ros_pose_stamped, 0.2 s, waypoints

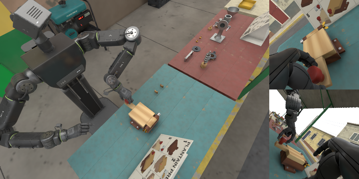R 430 -136 175, 31 59 -74, 35 66 67, 37, tips 13 5 105, 13 73 106, 5 37 62, -8 34 56, -18 33 50. L 442 147 112, -3 -2 -100, -97 -26 3, 43, tips 13 -12 105, 20 -66 105, 5 -67 105, -8 -34 56, -18 -33 50. Base. Camera 833 -83 923, -42 34 -84, 74 67 -9
right_pose: {position: {x: 0.4301, y: -0.1355, z: 0.1747}, orientation: {x: 0.226, y: 0.906, z: 0.348, w: 0.085}}
right_gripper: {position: 0.0373}
right_thumb: {thumb_x: 0.0129, thumb_y: 0.0050, thumb_z: 0.1045}
right_index: {index_x: 0.0128, index_y: 0.0731, index_z: 0.1055}
right_middle: {middle_x: 0.0054, middle_y: 0.0367, middle_z: 0.0622}
right_ring: {ring_x: -0.0084, ring_y: 0.0339, ring_z: 0.0557}
right_little: {little_x: -0.0182, little_y: 0.0328, little_z: 0.0501}
left_pose: {position: {x: 0.4425, y: 0.1471, z: 0.1118}, orientation: {x: 0.793, y: -0.609, z: -0.003, w: 0.017}}
left_gripper: {position: 0.0426}
left_thumb: {thumb_x: 0.0127, thumb_y: -0.0116, thumb_z: 0.1048}
left_index: {index_x: 0.0198, index_y: -0.0664, index_z: 0.1053}
left_middle: {middle_x: 0.0053, middle_y: -0.0672, middle_z: 0.1050}
left_ring: {ring_x: -0.0082, ring_y: -0.0339, ring_z: 0.0556}
left_little: {little_x: -0.0179, little_y: -0.0329, little_z: 0.0501}
base: {forward: 0.0000, left: 0.0000, turn_left: 0.000}

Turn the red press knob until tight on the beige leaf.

right_pose: {position: {x: 0.4297, y: -0.1367, z: 0.1747}, orientation: {x: 0.225, y: 0.905, z: 0.351, w: 0.087}}
right_gripper: {position: 0.0370}
right_thumb: {thumb_x: 0.0128, thumb_y: 0.0058, thumb_z: 0.1045}
right_index: {index_x: 0.0128, index_y: 0.0733, index_z: 0.1055}
right_middle: {middle_x: 0.0054, middle_y: 0.0366, middle_z: 0.0615}
right_ring: {ring_x: -0.0085, ring_y: 0.0340, ring_z: 0.0557}
right_little: {little_x: -0.0179, little_y: 0.0329, little_z: 0.0502}
left_pose: {position: {x: 0.4450, y: 0.1520, z: 0.1150}, orientation: {x: 0.992, y: -0.126, z: -0.001, w: -0.006}}
left_gripper: {position: 0.0424}
left_thumb: {thumb_x: 0.0136, thumb_y: -0.0110, thumb_z: 0.1047}
left_index: {index_x: 0.0198, index_y: -0.0665, index_z: 0.1053}
left_middle: {middle_x: 0.0052, middle_y: -0.0663, middle_z: 0.1049}
left_ring: {ring_x: -0.0083, ring_y: -0.0341, ring_z: 0.0550}
left_little: {little_x: -0.0182, little_y: -0.0330, little_z: 0.0486}
base: {forward: -0.0005, left: -0.0005, turn_left: 0.000}
